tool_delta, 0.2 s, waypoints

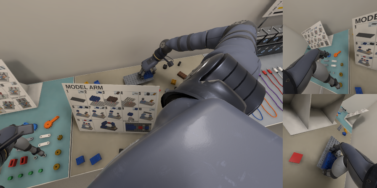R 43 634 478, 0 100 0, -94 0 -34, 57, tips 15 9 124, 23 82 125, 6 81 125, -10 43 55, -22 42 51. L -379 438 50, 0 100 0, 72 0 -69, 96, tips 15 12 123, 21 -106 124, 4 -106 125, -13 -107 122, -28 -104 102. Base. Head -46 62. Camera 687, 0 88 47, 100 0 0

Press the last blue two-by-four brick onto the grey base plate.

R501500508500500501485t504546487i498478496m499478494r500500500l501499500 L499501500 B500500500 E503500
